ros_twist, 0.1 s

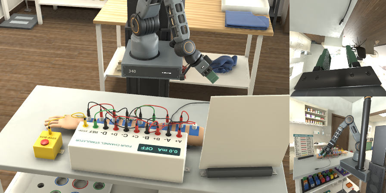R 336 332 156, 1 70 -71, -95 -21 -22, 44. Base. Camera 1871 183 1035, -83 -8 -54, -10 99 0

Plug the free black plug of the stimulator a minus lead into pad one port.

twist: {linear: {x: -0.022, y: 0.117, z: -0.121}, angular: {x: 0.39, y: 0.41, z: -0.41}}
gripper: {position: 0.044}
cmd_vel: {linear: {x: 0.000, y: 0.000}, angular: {z: 0.00}}
